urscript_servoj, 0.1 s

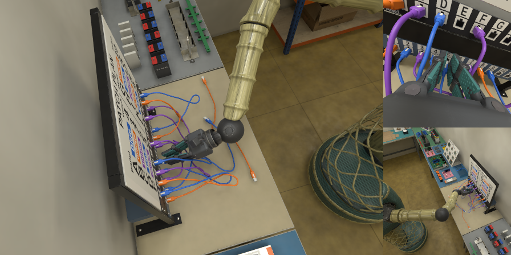R joints 106 41 48 94 12 52 115, 1000 -314 949, 93 -18 -33, -19 -98 -1, 13. Torso joints 631. Base. Camera 981 39 1757, -11 -46 -88, -89 43 -12
servoj([1.8487, 0.7183, 0.8452, 1.6466, 0.2075, 0.9081, 2.0157])
rq_move(226)
set_torso([0.631])
set_base([0.000, 0.000, 0.0000])

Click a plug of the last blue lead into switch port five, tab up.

servoj([1.8464, 0.7139, 0.8464, 1.6333, 0.2095, 0.8997, 2.0140])
rq_move(255)
set_base([0.000, 0.000, -0.0002])
